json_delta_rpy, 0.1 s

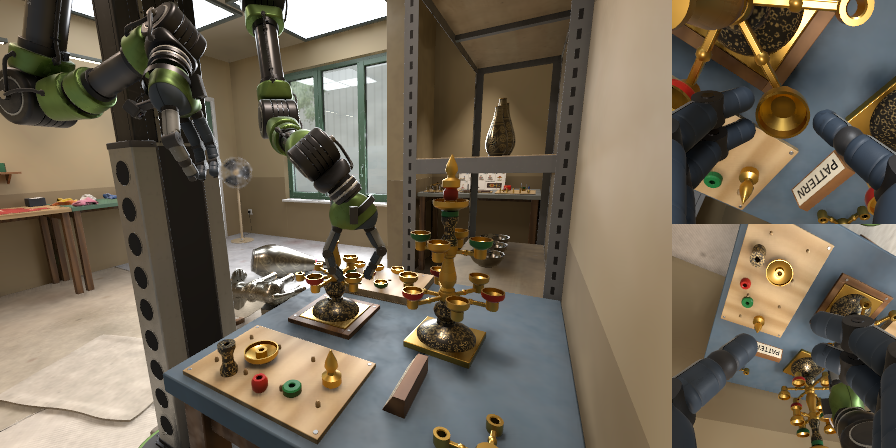R 300 -229 327, 19 10 -98, -49 87 0, 35, tips 0 -26 145, 12 25 146, -12 25 146. L 467 -33 121, -1 -1 -100, 87 49 -2, 38, tips 0 28 145, 12 -28 147, -12 -26 147. Base. Camera 748 -556 333, -51 84 -19, 86 51 -3

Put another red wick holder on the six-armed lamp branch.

{"left": {"position": {"x": 4.7, "y": 15.9, "z": 8.1}, "rotation": {"roll": 0.5, "pitch": 0.0, "yaw": 1.5}, "grip": 0.32}}
